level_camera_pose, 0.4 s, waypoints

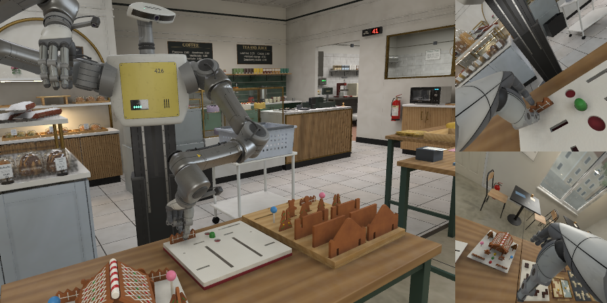R -389 -25 822, 0 100 0, 23 0 -97, 104, tips 9 -10 133, 25 112 135, 7 113 135, -11 113 131. L -160 450 996, -4 100 6, 56 7 -82, 8, tips 16 -33 134, 17 -68 136, 7 -47 75, -11 -43 70. Base. Camera 1298, -1 19 98, 100 4 0
R403494455500600500523500403104t500500500i500500500m500500500r500500500 L460612499496600506556507418008t500500500i500500500m500500500r500500500 B500500500

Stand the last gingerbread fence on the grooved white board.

R403494456 L461605499496600506556507418007i500501500m500500503
